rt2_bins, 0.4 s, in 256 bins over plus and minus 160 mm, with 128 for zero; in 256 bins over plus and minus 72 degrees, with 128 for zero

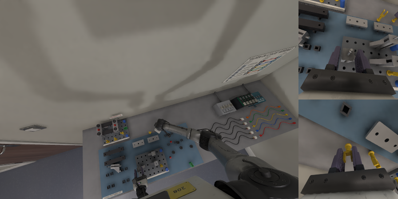R 338 -150 65, 0 0 -100, -62 78 0, 21. L 86 105 103, 82 -2 -57, -2 -100 1, 40. Base. Camera 218 -19 1011, 41 -13 -90, -30 -95 0

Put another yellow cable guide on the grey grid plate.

0 125 130 198 128 128 129 255 134 135 177 128 131 122 147 128 128 128
